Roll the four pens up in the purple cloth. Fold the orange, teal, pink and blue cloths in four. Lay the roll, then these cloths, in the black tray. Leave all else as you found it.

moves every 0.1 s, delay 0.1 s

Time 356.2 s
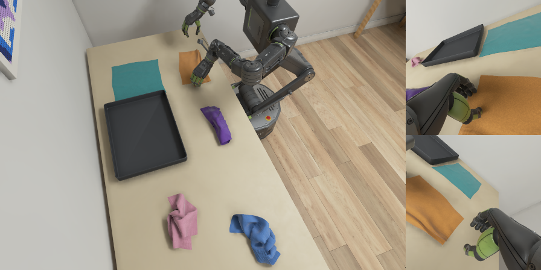C559 R479737575497600499406496466043t515517624i521576625m504576625r488576622l472578609e502682662 L489760503483598510564503577035t515479624i521428625m504428625r488427621l472425609e553699453

L504501501501506501500t500508500i500494500m499492500r500495500l500495500
L505501501500507500500t500508500m499492501r500496500
L505501500500506500500t500509500i500495500m499491501r500495500l500495500
L504501501500506500500t500510500i500495500m500490501r500495500l500495500
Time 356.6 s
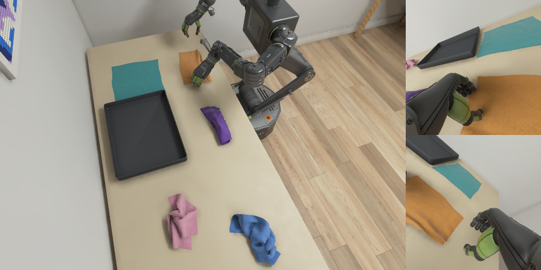C559 R479737575497600499406496466043t515517624i521576625m504576625r488576622l472578609e502683662 L491760503483598512570503572047t516484624i521422625m504422625r488422621l472420610e556699451

L504501501500506500500t499510500i500495500m500489500r500495500l500495500
L504501500500505499500t499509500i500496500m500490500r500496500
L504501500500505499500t499509500i500496500m500491500r500495500l500496500
L505501501501505500500t499507499i500497500m500494500
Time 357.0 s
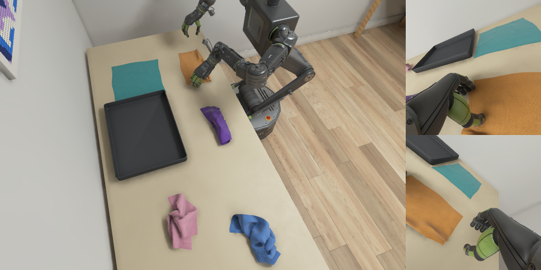C559 R479737575497600499406496466043t515517624i521576625m504576625r488576622l472578609e502683662 L492760503484598513575503566064t516494624i521417625m504412625r488416621l472414610e558699450

L505501501500505500500t499507499i500496500m501493500r500496500l501499500
L504501500500504500500i500497500r500497500l501498499
L504500500500504500500t499505500i500495500m500494500r500496500l500496499
L504500501500503499500t499503500m500496500
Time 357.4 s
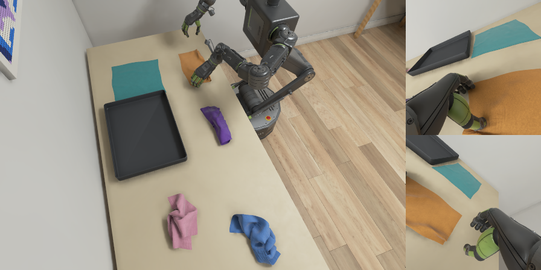C559 R479737575497600499406496466043t515517624i521576625m504576625r488576622l472578609e502683662 L493760504485598515579503561076t515500624i521412625m505407625r488412621l473411609e560699448

L504500501500503499500t499504500i500495500m500495500r500495500l499494498
L504500501500503500500t499502500i500497500
L504500501500503500500t500504500i500496500m500496500r500495500l500495498
L504500501501503500500m499497500r500497500
